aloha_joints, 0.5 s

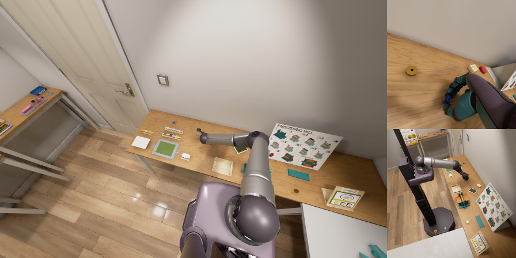R joints 7 108 54 73 43 -71 -51, 562 170 827, 0 0 -100, 81 -58 0, 27, tips 16 26 124, 23 68 125, 6 68 125, -10 40 66, -22 39 59. Torso joints 950. Base. Camera 11 175 1823, 53 16 -83, 28 -96 0
[0.124, 1.893, 0.943, 1.270, 0.752, -1.231, -0.882, 0.28, 0.016, 0.026, 0.124, 0.023, 0.068, 0.125, 0.006, 0.068, 0.125, -0.010, 0.040, 0.066, -0.022, 0.039, 0.059, 0.950, 0.000, 0.000, 0.000]

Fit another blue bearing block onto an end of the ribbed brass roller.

[0.119, 1.903, 0.938, 1.254, 0.747, -1.221, -0.879, 0.06, 0.016, 0.044, 0.119, 0.023, 0.059, 0.123, 0.006, 0.058, 0.122, -0.010, 0.040, 0.063, -0.021, 0.039, 0.056, 0.950, 0.000, 0.000, 0.000]
